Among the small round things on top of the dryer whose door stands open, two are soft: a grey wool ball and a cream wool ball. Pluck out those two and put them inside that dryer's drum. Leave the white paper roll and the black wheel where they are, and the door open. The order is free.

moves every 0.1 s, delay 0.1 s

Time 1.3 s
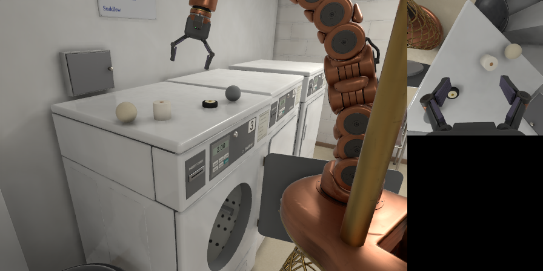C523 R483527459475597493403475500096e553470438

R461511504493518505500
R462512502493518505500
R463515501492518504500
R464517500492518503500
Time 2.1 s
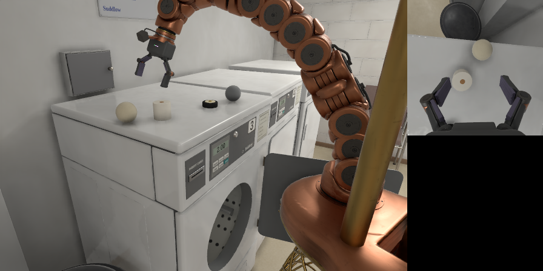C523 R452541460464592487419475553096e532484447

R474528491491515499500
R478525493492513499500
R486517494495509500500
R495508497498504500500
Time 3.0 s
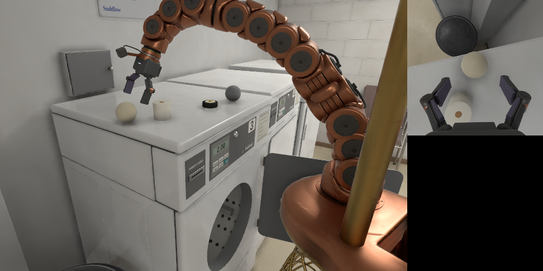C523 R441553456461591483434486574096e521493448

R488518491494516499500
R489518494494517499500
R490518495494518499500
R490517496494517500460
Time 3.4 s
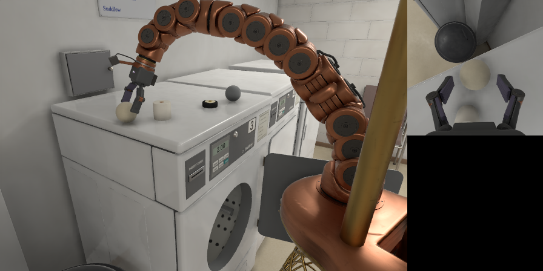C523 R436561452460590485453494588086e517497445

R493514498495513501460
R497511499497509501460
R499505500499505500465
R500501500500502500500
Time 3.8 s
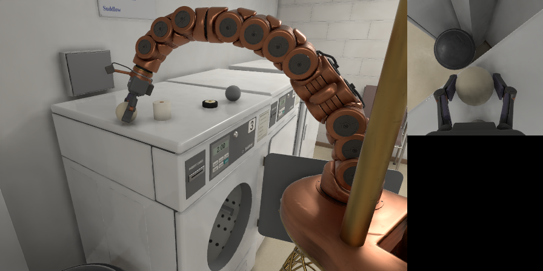C523 R433566451457589486469500595068e516499444

hold
hold
hold
R501497500
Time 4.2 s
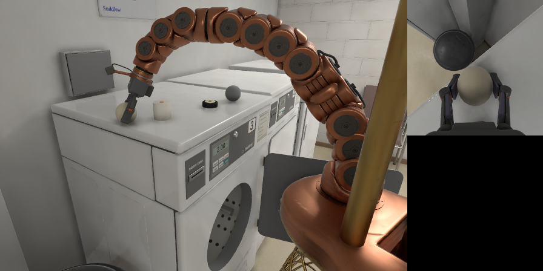C523 R433567451457589487471500596059e516499443

R507484498498501502500
R516471495497502504500
R527463492496503504500
R536463490496503504500
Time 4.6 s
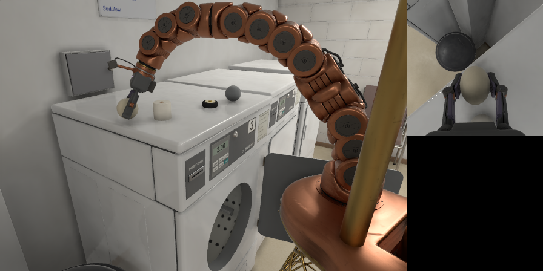C523 R436560450454588486472501596051e521494442

R543468490496502503500
R549475490496502501500
R552484493496502499500
R555492495496501499490
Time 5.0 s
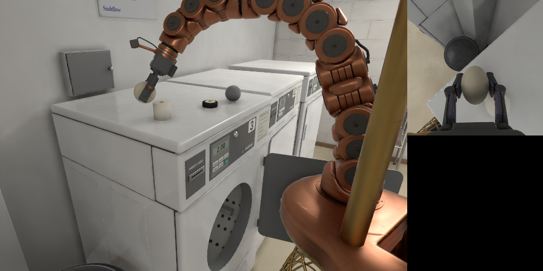C523 R453547446449584483476505597047e541481438

R557499497496500498500
R557502498497500498500
R556505499498500498500e548493503
R556507500497500498500e547496505
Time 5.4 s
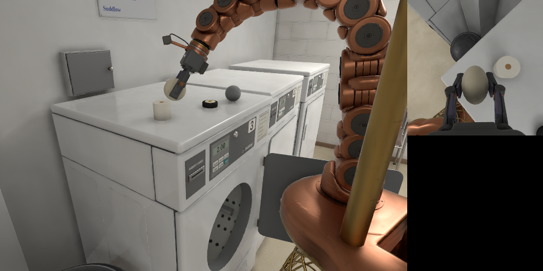C523 R477546444448583479477510597046e563475437

R556510500497499498504e546498503
R555512501498499497500e544500502
R555514500
R555516500499499498500
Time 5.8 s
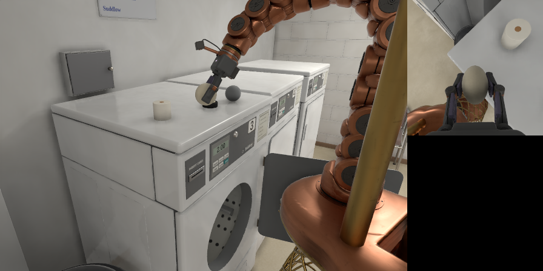C523 R503550443449583475477515596045e589475438

R554517501498499498500
R553520501
R548521501
R543521500499499498500
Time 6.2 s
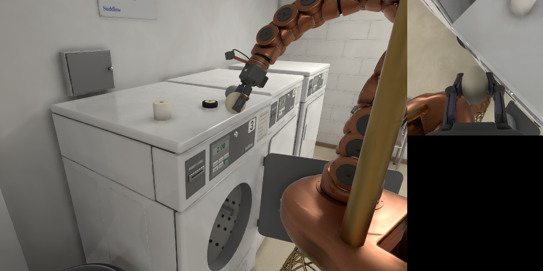C523 R523557443450582473476516596045e603477437

R533517501
R524513501
R513508502500500498500
R505503501
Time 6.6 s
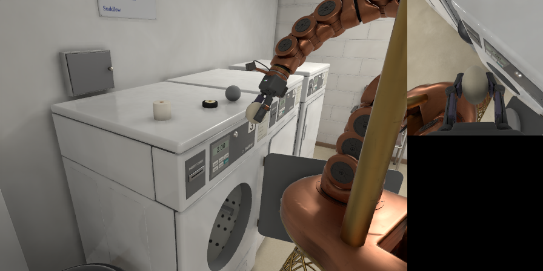C523 R538565443451583472476517595045e614481435

hold
hold
R500501500
R500503500
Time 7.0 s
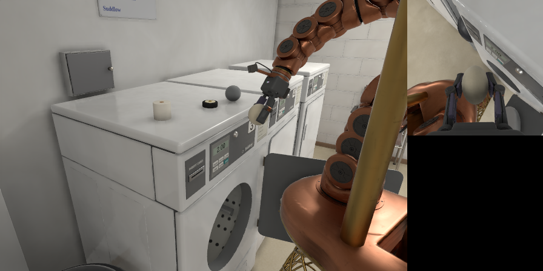C523 R539565443452583472476518595045e613481435

R500506500e503508501
R500510500e503512501
R501513500e502515500
R500515500e501516499
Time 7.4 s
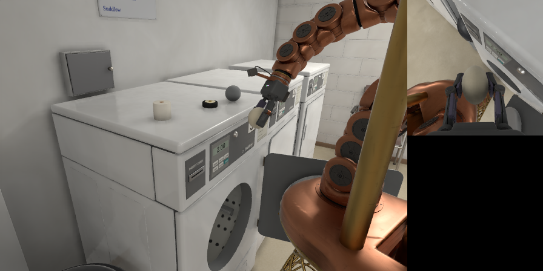C523 R539568443452583472476518595045e614484436

R500519500e500519499
R500522500e500521500
R500524500e500523501
R500527500e500524502
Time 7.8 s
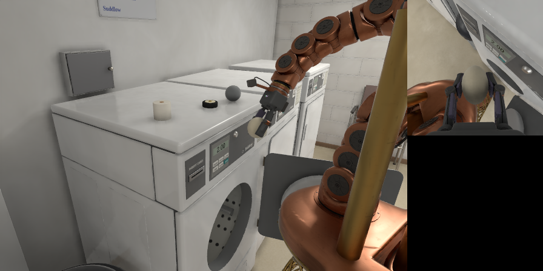C523 R539577443452583472476518595045e614492436

R500524500e500522501
R500520501e500520499
R500520501e500520499
R500522500e500521500
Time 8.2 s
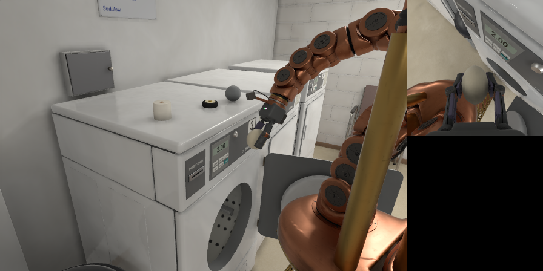C523 R539587443452583472476518595045e614502436

R500520500e501520499
R500519500e501520499
R500519500e501520499
R500521500e500521500
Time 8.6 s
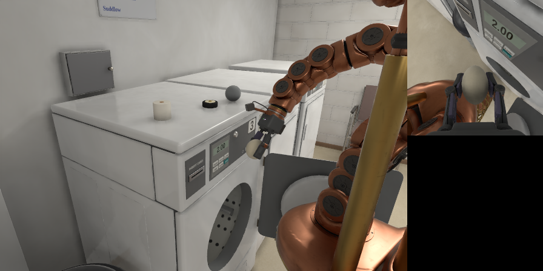C523 R539596443452583472476518595045e614510436

R500521500e500521499
R500522500e500522499
R500522500e500522500
R500521500e501522500
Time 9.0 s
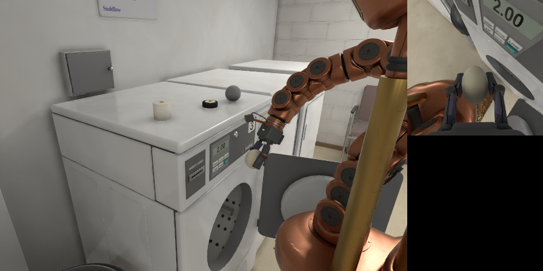C523 R539605443452583472476518595045e614520436

R500520500e501521499
R500522500e500521499
R500522500e500521500
R500521500e501521500
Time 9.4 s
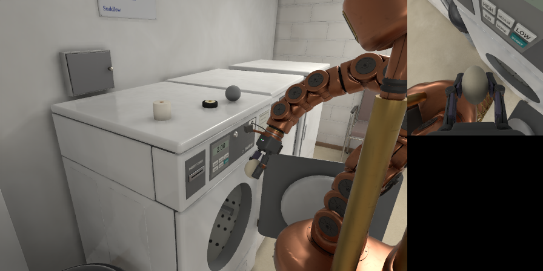C523 R539615443452583472476518595045e614529436

R500520501e501520499
R500520501e500520499
R500521500e500521499
R500521500e501522499
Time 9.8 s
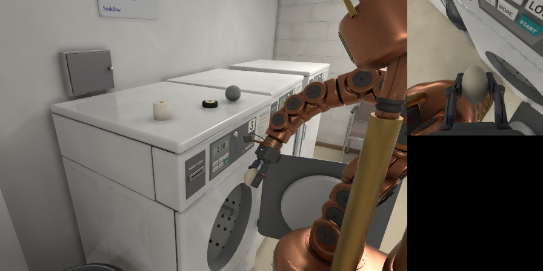C523 R539623443452583472476518595045e613538436

R500521500e501522499
R500522500e501522500
R500523500e500522500
R500522500e500522500
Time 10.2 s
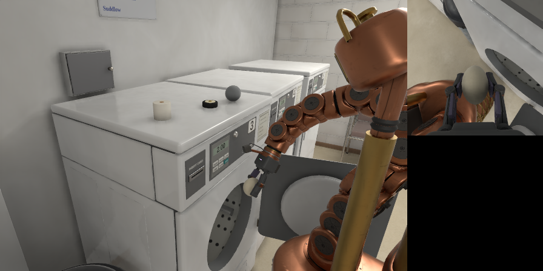C523 R539633443452583472476518595045e614547436

R500521500e501522499
R500522500e501522499
R500522500e500522499
R500522500e500522499
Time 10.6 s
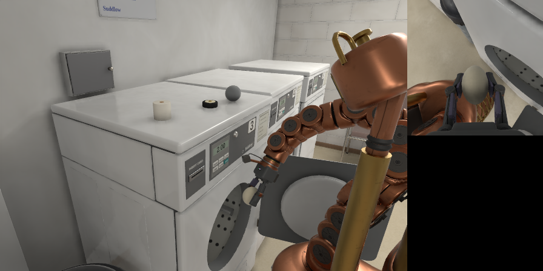C523 R539642443452583472476518595045e614557436

R500523500e501522500
R500521500e501521500
R500520500e501520499
R500519500e501520499
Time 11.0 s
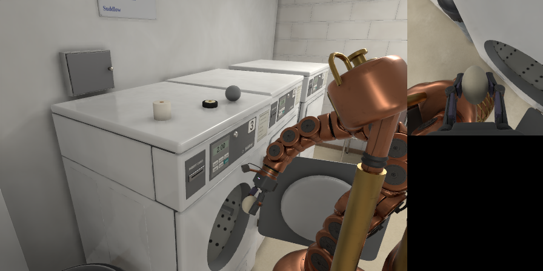C523 R539652443452583472476518595045e614566437

R500521500e500521499
R501520500e501521499
R500518500e501520498
R500515500e501518498
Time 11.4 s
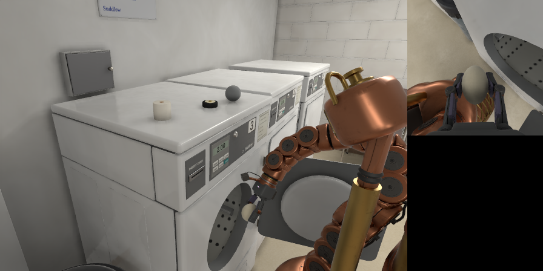C523 R539661443452583472476518595045e614577436

R500512500e501514498
R500508500e501509499
R500505500
hold
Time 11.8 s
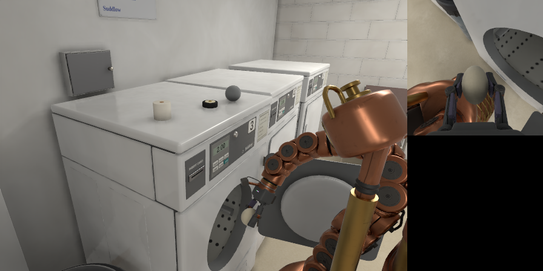C523 R539665443452583472476518595045e614581435

hold
hold
R500501500
R500506500e501506499
R500513500e501514499
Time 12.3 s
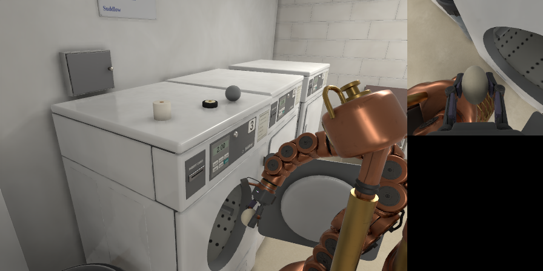C523 R539665443452583472476518595045e614581436

R500519500e501520499
R500524500e500523501
R500528500e499524502
R500525500e500523501
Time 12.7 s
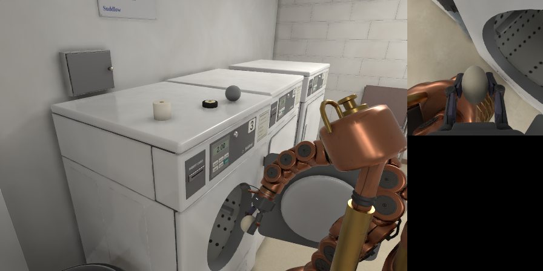C523 R539674443452583472476518595045e614589436

R500522501e500522500
R500521501e500521499
R500522500e500522500
R500522500e501522499
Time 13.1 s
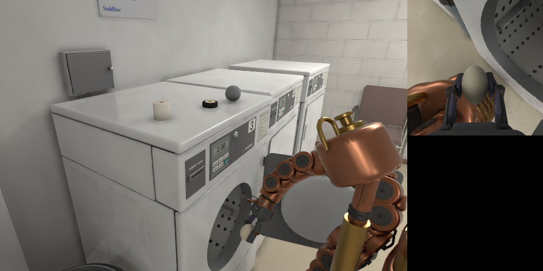C523 R539684443452583472476518595045e614599436

R500522500e500522499
R500522500e500522499
R500520500e501521499
R500515500e502519497
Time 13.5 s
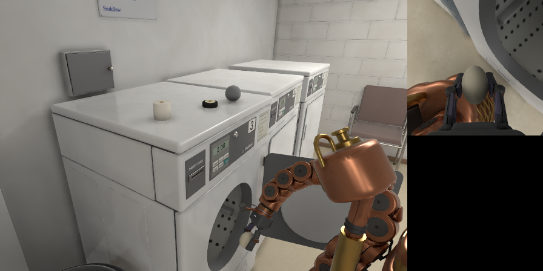C523 R539694443452583472476518595045e614608436

R500508500e501512498
hold
hold
hold
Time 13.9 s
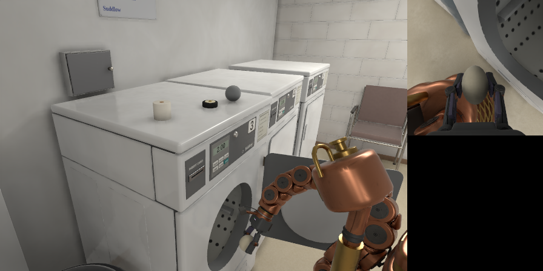C523 R539696443452583472476518595045e614613435

hold
R492509512500504501500
R483518524500508502500
R475524533500511502500
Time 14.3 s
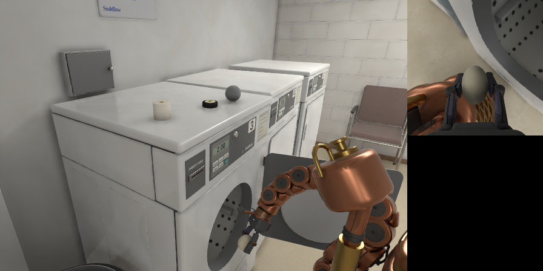C523 R535700448450583474481519596045e611615441

R472525537501513503500
R469526539502514504500
R467524539502515505500
R466525538503515505500
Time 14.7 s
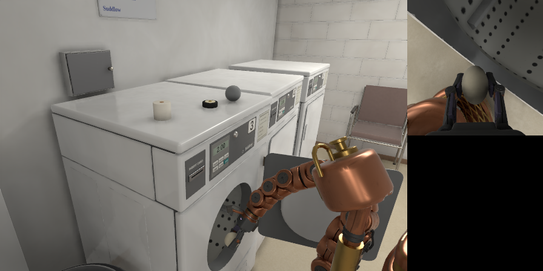C523 R524710462444581483495518598046e603619452

R466525537504516506500
R465525536504517507500
R465524536505517507500
R464525536505517508500
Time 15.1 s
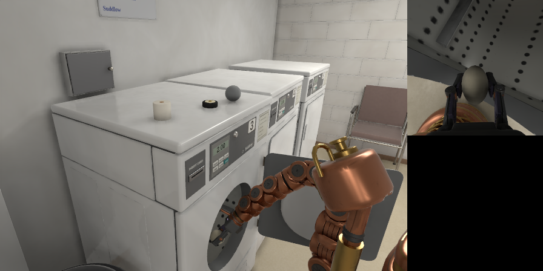C523 R507722479434575501518515597046e589631468

R464524535506517508500
R465524534507517508500
R466523532508517509500e477544524
R467524531509517509500
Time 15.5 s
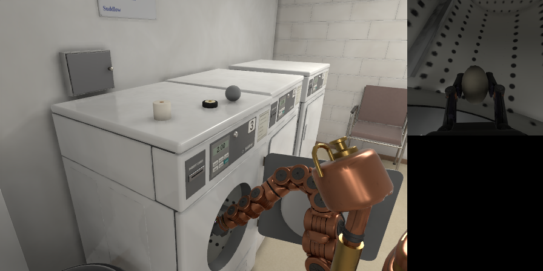C523 R494731492430568520537510592046e582642477

R468524529509517509500
R469526529510516508500e471553512
R470528530511516507500e458547505
R469529531510515506500e447538497
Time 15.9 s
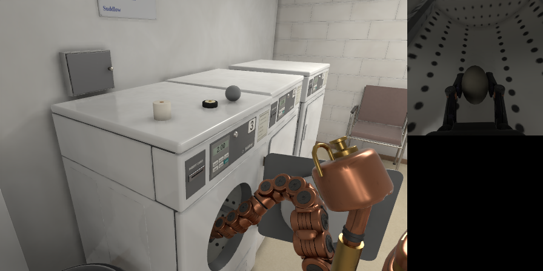C523 R481742505430556544556505583046e570663485

R469530530509513505500
R472526526507511504500
R477523523505509503500
R483519517503506502500e462512491
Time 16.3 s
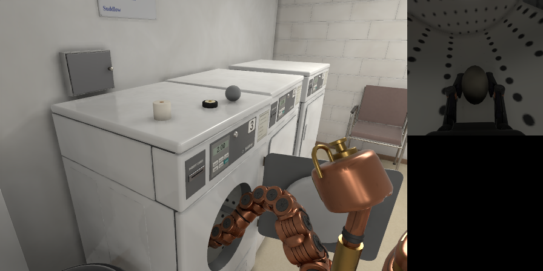C523 R468754517436547561569500572046e551679484

R489513512502504501500e466503492
R495506506
R498501502
hold
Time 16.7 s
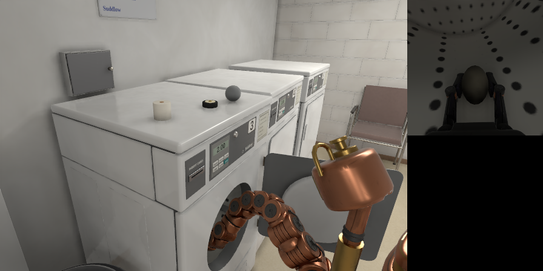C523 R465760522439545565573500569045e539683481

hold
hold
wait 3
R500500501
hold
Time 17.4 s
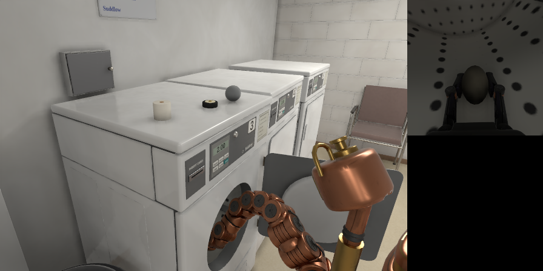C523 R464759522439545565573500569045e539683481

hold
R500499500
R500499500500500500530
hold
hold
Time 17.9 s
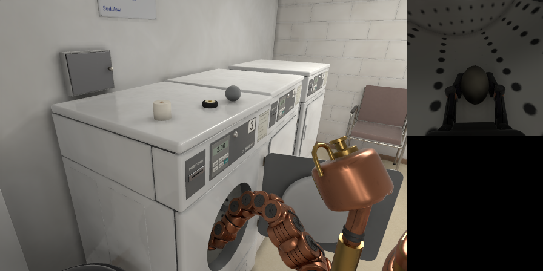C523 R464759522439545565573500569048e539683481

hold
hold
hold
hold
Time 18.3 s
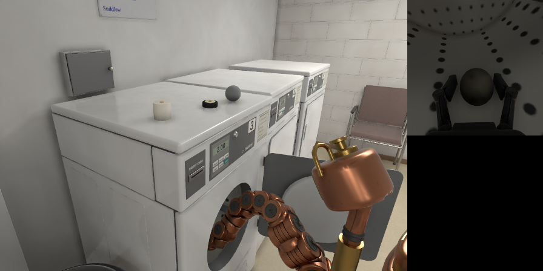C523 R464759522439545565573500569076e539683481

hold
R505496495498500502521
R515488487494500505500
R525479480489498506500
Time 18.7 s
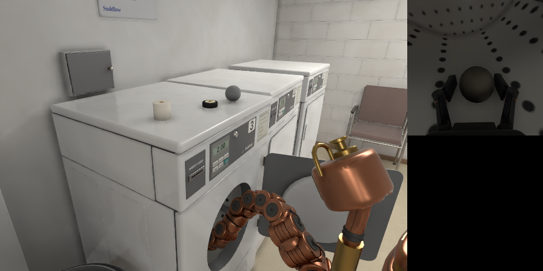C523 R467757520437545564573504568082e544681483

R532475475485496505500
R536470476484493503500e560469513
R540471477485490500500e558460508
R541472478487487496500e553454501
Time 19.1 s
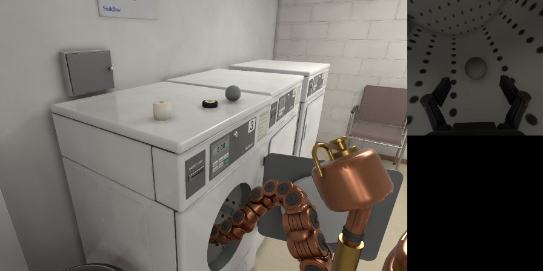C523 R482745509430554548566522572096e568669487

R541473480490485493500e547452495
R541476479492484491500e541452489
R542476479494483491500e537454485
R543477479496483490500
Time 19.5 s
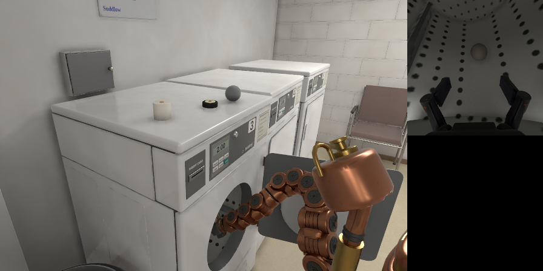C523 R497735501429564529554524581096e583654485

R545476479497483490500
R545475479498482491500
R545475479500483492500
R545475479501484493500
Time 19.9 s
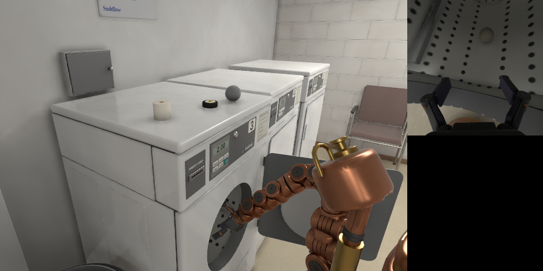C523 R518723491433573509534519592096e602635473

R545474480501484493500
R544472481502485495500
R544471483502487496500
R543468485502489497500e540488467
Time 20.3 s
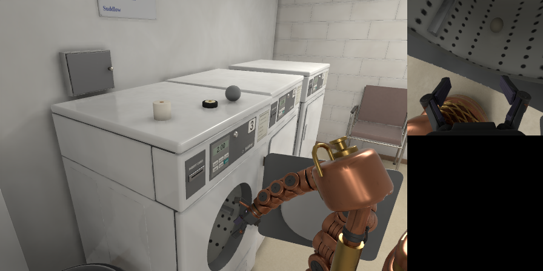C523 R535713483437577500517514597096e614628463

R541465488502490498500e538490468
R538461491501492499500
R534458496499493500500
R531455501499495501500
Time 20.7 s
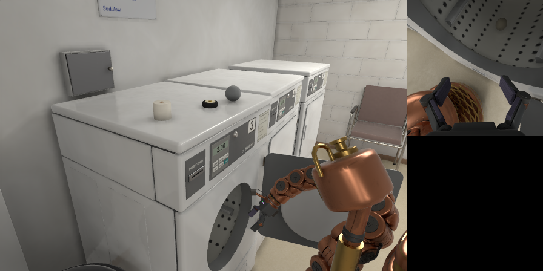C523 R552698479438578495506510599096e630623448

R528455503498497501500
R523459505497498501500
R518466505497498501500e513494500
R512476504498498501500
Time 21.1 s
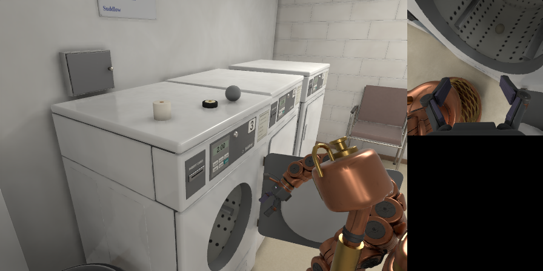C523 R564678481436577492502512599096e640618440

R505489501
hold
hold
hold
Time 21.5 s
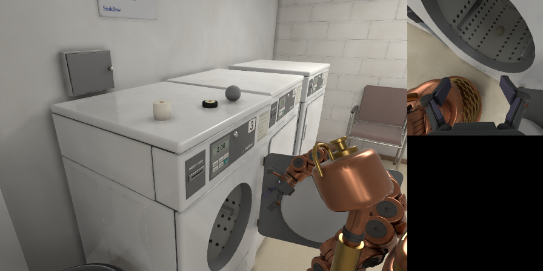C523 R565675481436576490501513599096e641618441

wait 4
R500498500
R500492500e500492499
R500484500e500484499
R500477500e500478499
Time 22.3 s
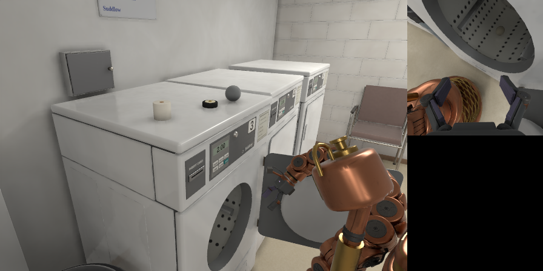C523 R565674481436576490501513599096e641617441

R500474500e500477499
R500476499e500478499
R500480499e500480500
R500482500e500481500
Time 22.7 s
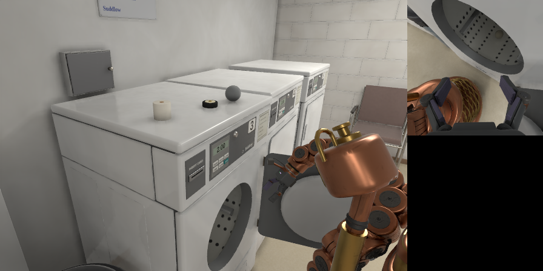C523 R565663481436577490501513599096e641607440

R500482500e500481501
R500487500e501484501
hold
hold
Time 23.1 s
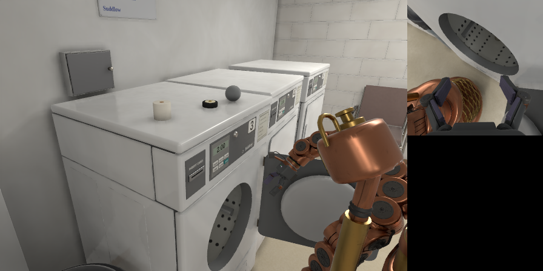C523 R565656481436576490501513599096e641599441

hold
hold
hold
R502484503500502502500
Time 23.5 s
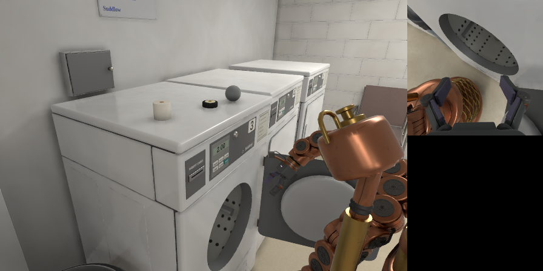C523 R565656481436576490501513599096e641599441

R504467507500504503500
R506455509501505504500
R507450510502506505500
R507447510502506506500
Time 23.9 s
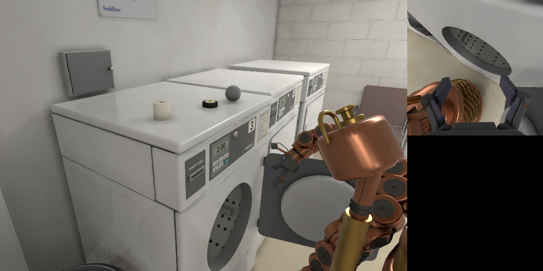C523 R567645483433574494505513599096e642595438

R506446509502506507500e505487493
R505446509503506507500e505488493
R505446508504506507500e503487491
R505446508505507507500e501487491
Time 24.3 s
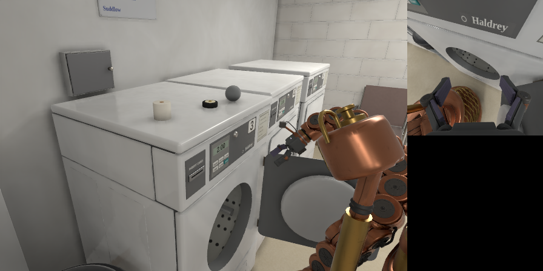C523 R569622487427568503513510599096e643589434

R504446507505507508500
R502444508506506508500
R500445508506506508500
R498446508506506508500
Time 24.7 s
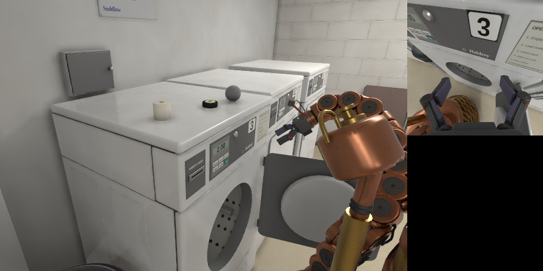C523 R571599490421560515521504598096e642583431

R497446509507506508500
R493447512508505508500
R489447514508505508500
R483449515508505508500
